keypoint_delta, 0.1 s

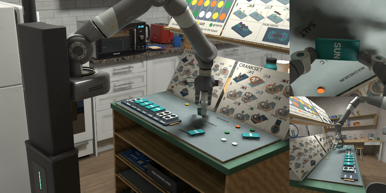R 287 619 1650, 1 100 0, 13 0 99, 67, tips 0 -48 175, 30 107 171, 0 43 175, -30 100 174. Base. Camera 702, 0 32 95, 100 0 0

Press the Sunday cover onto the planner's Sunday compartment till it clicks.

R438500500477500520520501477t500530493i500501499m500459485r500496501 B500500500
